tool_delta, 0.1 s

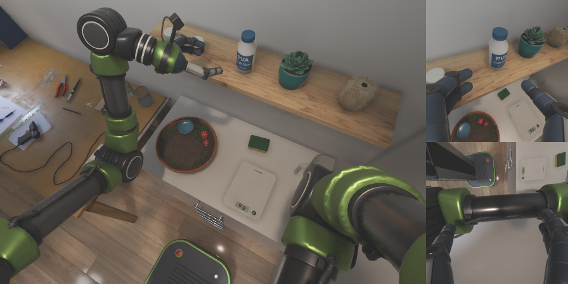R 70 281 -116, 0 100 0, 47 0 88, 126, tips 0 -75 146, 12 74 147, -12 74 147. L -36 405 429, 71 54 44, 53 0 -85, 75, tips 0 47 145, 12 -46 147, -12 -46 147. Camera 981, -5 90 43, 100 5 0

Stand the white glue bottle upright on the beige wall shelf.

R500500500500500500500 L497500492500500500501t500500500i500500500m500500500
